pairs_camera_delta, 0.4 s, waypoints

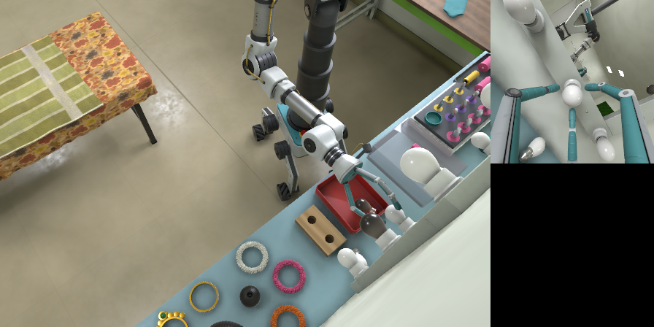R 397 130 1035, 62 68 -39, -69 24 -68, 59, tips 0 -36 199, 31 18 199, -31 18 199. Base. Camera 1194, -4 -47 -88

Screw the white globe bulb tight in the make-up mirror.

position x=+0 y=+0 z=+0 rotation rx=-35.8 ry=-38.4 rz=+21.5 grip=+3 thumb thumb_x=+0 thumb_y=-2 thumb_z=+1 index index_x=+1 index_y=+1 index_z=+0 middle middle_x=-1 middle_y=+0 middle_z=+1 | base forward=+0 left=+0 turn_left=+0.0
